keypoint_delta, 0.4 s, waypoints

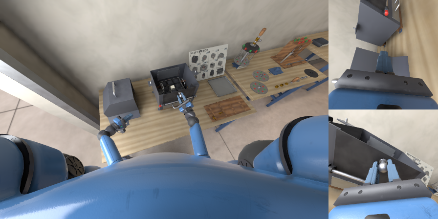R 126 677 486, -30 0 95, 74 -63 23, 26. L -254 754 358, 60 24 76, 5 94 -34, 0. Base. Camera 905, 0 88 48, 100 0 0

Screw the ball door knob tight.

R501499500514469505483536496 L500500500 B500500500
